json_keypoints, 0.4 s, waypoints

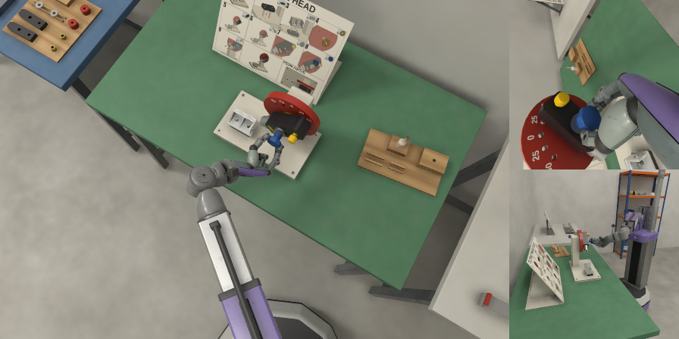R 745 129 213, 90 -43 0, -32 -68 -66, 34, tips 12 21 122, 23 70 123, 7 70 123, -8 29 65, -17 31 56. Base. Camera 391 129 1201, 27 4 -96, 11 -99 -1
{"arm": {"points": [637.1, 180.4, 213.1, 754.1, 147.1, 231.0, 736.7, 110.4, 195.7], "thumb": [12.5, 20.9, 121.8], "index": [22.7, 69.9, 123.1], "middle": [7.3, 69.6, 122.8], "ring": [-8.0, 28.9, 64.5], "little": [-16.8, 30.8, 56.2]}, "base": [0.0, 0.0, 0.000]}

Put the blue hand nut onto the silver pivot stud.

{"arm": {"points": [638.4, 178.2, 215.9, 747.2, 127.0, 233.9, 748.0, 129.8, 195.4], "thumb": [19.9, 40.6, 116.9], "index": [21.1, 57.7, 120.7], "middle": [6.9, 60.8, 120.0], "ring": [-8.5, 28.4, 63.2], "little": [-16.2, 30.7, 57.1]}}
